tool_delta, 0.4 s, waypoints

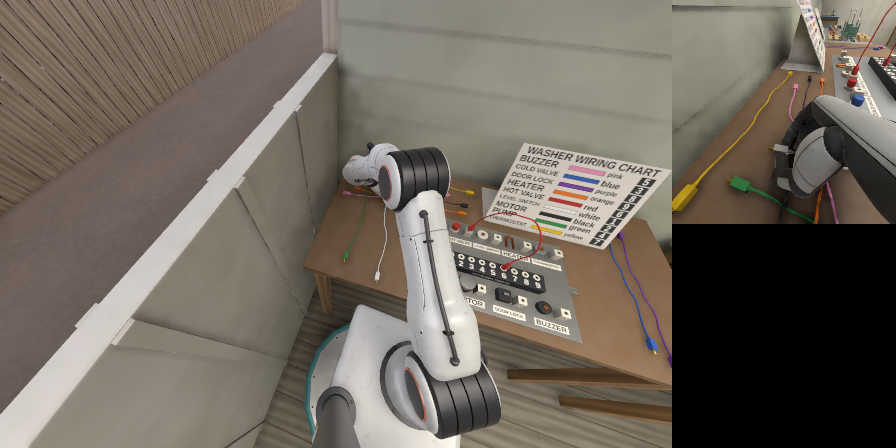R 253 752 699, 18 82 53, 94 0 -33, 4, tips 25 46 154, 26 82 157, 9 62 105, -14 57 93, -31 55 85. Base. Head 22 56. Camera 751, 0 83 55, 100 0 0

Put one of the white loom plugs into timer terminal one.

R503500496500500500496t501511496i502488494m500500498r500500499l501500498 B500500500
